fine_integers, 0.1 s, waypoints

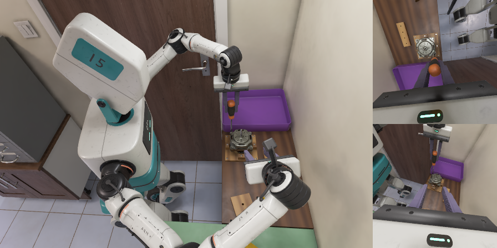R 505 -183 324, -1 77 -63, 100 1 0, 50. L 483 106 237, 0 1 -100, -99 16 0, 30. Base. Camera 347 -581 970, -6 66 -75, 99 -8 -15
50474,-18310,32367,-16908,-16966,-7954,4978,48313,10609,23724,-20313,23899,54,3049,0,0,0

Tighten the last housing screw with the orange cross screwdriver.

50502,-18382,32304,-16847,-16904,-8042,4978,48309,10634,23691,-27192,15592,46,16,24,-4,-1
